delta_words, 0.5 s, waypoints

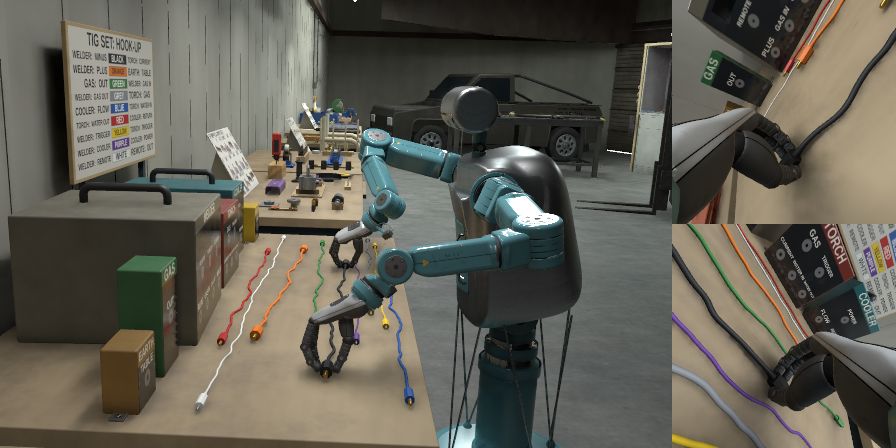R 43 507 1835, -6 96 26, -100 -8 6, 17, tips 15 31 124, 24 63 125, 6 63 125. L -4 507 1131, -9 96 -26, 100 7 -7, 19, tips 15 -27 125, 24 -61 126, 7 -62 126. Base. Camera 1324, 1 21 98, 100 -3 0

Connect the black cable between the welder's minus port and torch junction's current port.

R up 16 near 2 close 15t503526491i498487496m499487495 L right 1 up 16 away 1 close 18t503472490i498515495m499512494
